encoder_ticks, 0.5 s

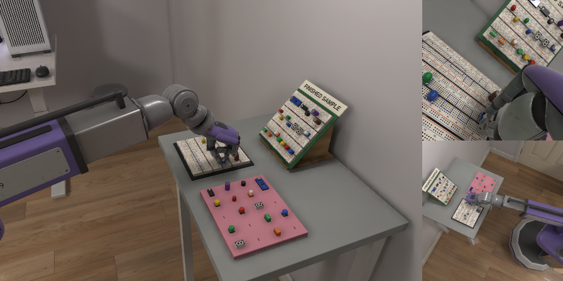R joints -29 95 116 -8 -59 14, 672 337 834, 1 0 -100, 96 29 1, 0, tips 16 40 122, 16 60 122, 7 34 79, -8 30 72, -18 31 64. Torso joints 480. Camera 597 -387 1379, 5 83 -56, 100 -7 -1
1717,3132,116,1952,1379,2207,0,16,40,122,16,60,122,7,34,79,-8,30,72,-18,31,64,480

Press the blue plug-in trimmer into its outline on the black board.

1717,3127,115,1951,1384,2208,0,16,46,120,17,57,121,7,33,79,-8,30,70,-17,32,64,480
